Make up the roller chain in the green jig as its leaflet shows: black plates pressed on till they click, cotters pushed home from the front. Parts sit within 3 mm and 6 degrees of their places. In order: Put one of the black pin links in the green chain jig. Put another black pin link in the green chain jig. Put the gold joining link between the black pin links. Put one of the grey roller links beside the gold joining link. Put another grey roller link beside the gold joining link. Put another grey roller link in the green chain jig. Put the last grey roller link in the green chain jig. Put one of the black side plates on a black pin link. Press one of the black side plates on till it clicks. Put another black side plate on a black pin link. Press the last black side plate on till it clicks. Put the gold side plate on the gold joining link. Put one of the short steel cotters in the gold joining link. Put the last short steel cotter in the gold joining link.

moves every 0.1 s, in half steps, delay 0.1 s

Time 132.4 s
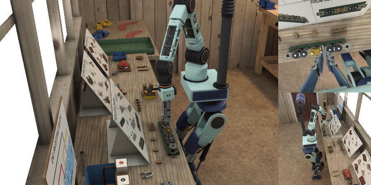C527 R531719606506600502480499598012e554589662

R548534458
R522538482499500498500
R505526496
hold
hold
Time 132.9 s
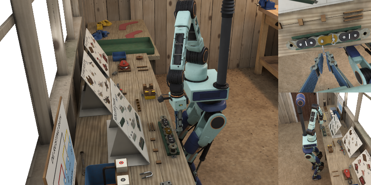C527 R540726598507600502480500598012e554592655

R498500501
hold
R494504499
R490506500
R488506501
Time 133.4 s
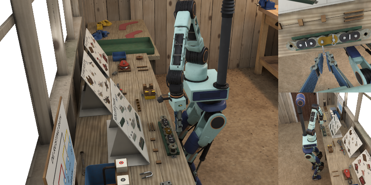C527 R539727598507600501480500598012e553592655

R490502500
R492500499
R492500499
hold
R497500500
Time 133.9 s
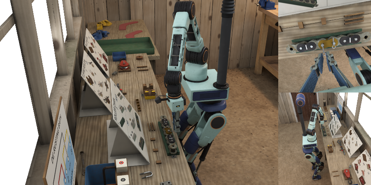C527 R537727598507600502480500598012e552593655

hold
hold
R492500499
R484498499
R480498497
R482500498
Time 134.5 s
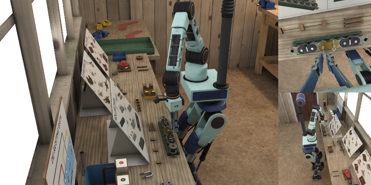C527 R534727598507600501479500598012e551593655

R484500499
R489500498
hold
hold
hold
hold
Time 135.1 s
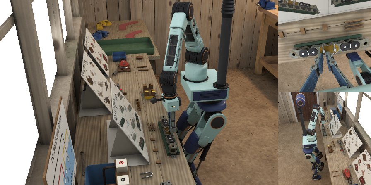C527 R531727598507600501480500598012e550594654

R500500500500500500510
R500500500500500500508
hold
hold
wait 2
R501482502
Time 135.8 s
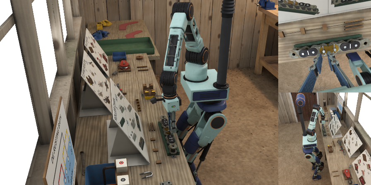C527 R531727598507600501480500598021e550594654

R502462503500500500511
R512448506
R521442512500500500527
R533438518
R538440522500500500519
